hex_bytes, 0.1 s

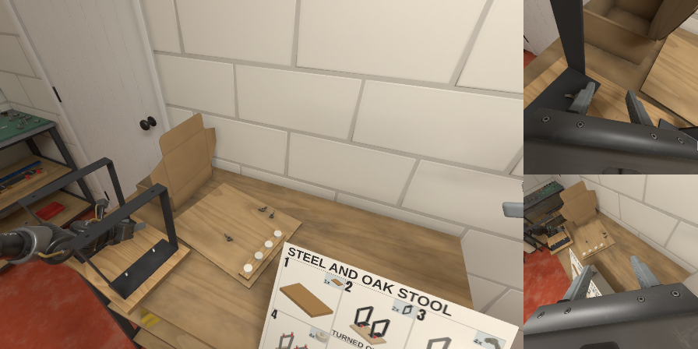R 391 257 280, -47 57 67, 82 0 57, 70. L -444 670 601, 16 61 78, 98 0 -20, 56. Base. Camera 728, 0 60 80, 100 0 0

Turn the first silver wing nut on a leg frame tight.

8008008008008008005DA7A67CD7958008008007E38018007FC
